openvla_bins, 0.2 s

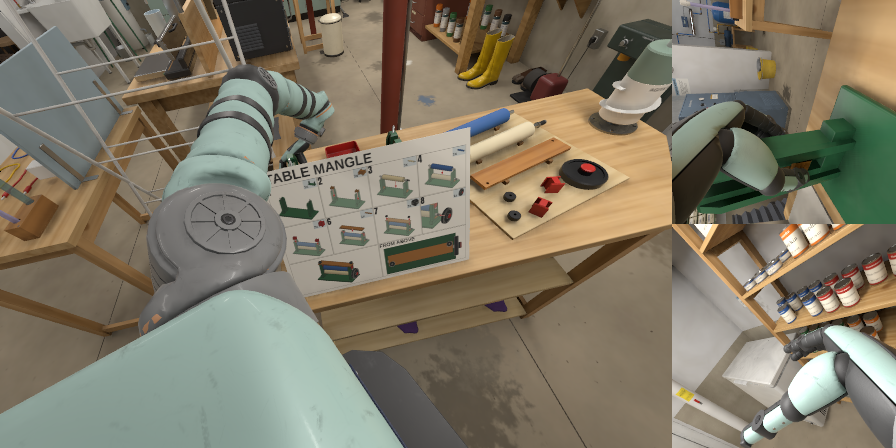R 541 72 -194, 89 -32 33, 44 80 -42, 81, tips 13 -10 103, 18 89 104, 3 90 105. L -109 -118 744, 20 94 28, 98 -21 1, 25, tips 13 -20 104, 17 -57 106, 4 -57 105. Base. Head 54 49. Camera 587, -11 -59 -80

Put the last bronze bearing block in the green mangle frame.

128 128 128 128 128 128 255 128 128 128 128 128 128 128 128 128 129 134 137 127 127 128 33 128 128 128 128 128 128 128 128 128 128 128 128 128 128
